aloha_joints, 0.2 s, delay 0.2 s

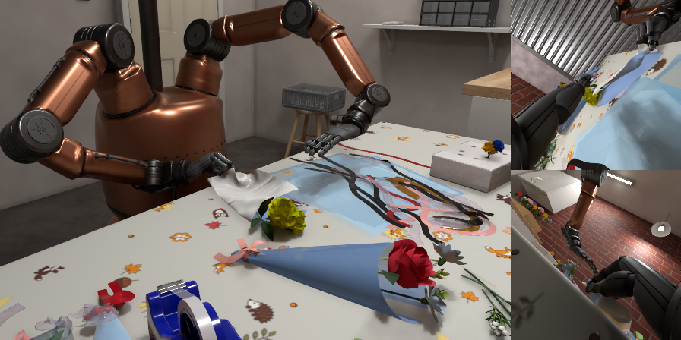R joints 69 94 22 126 -86 -66 -57, 368 -50 769, 78 46 -43, 37 22 90, 0, tips 11 36 105, 14 44 105, 6 37 57, -8 35 51. L joints 7 67 -7 68 53 66 -132, 554 62 811, 1 -41 -91, 1 91 -41, 25, tips 46 -87 62, 22 -120 81, 4 -129 85, -15 -121 82. Torso joints 71. Camera 1054 -745 1148, -62 70 -35, 74 67 1
[0.119, 1.169, -0.115, 1.194, 0.917, 1.149, -2.307, 0.31, 0.046, -0.087, 0.062, 0.022, -0.120, 0.081, 0.004, -0.129, 0.085, -0.015, -0.121, 0.082, 1.196, 1.649, 0.382, 2.205, -1.502, -1.154, -0.988, 0.00, 0.011, 0.036, 0.105, 0.014, 0.044, 0.105, 0.006, 0.037, 0.057, -0.008, 0.035, 0.051, 0.071]

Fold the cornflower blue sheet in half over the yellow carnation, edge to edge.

[0.119, 1.169, -0.115, 1.194, 0.917, 1.149, -2.307, 0.31, 0.046, -0.087, 0.062, 0.023, -0.120, 0.081, 0.004, -0.129, 0.085, -0.015, -0.121, 0.083, 1.176, 1.720, 0.421, 2.222, -1.458, -1.173, -1.061, 0.00, 0.013, 0.046, 0.103, 0.015, 0.035, 0.102, 0.005, 0.037, 0.058, -0.008, 0.035, 0.051, 0.071]
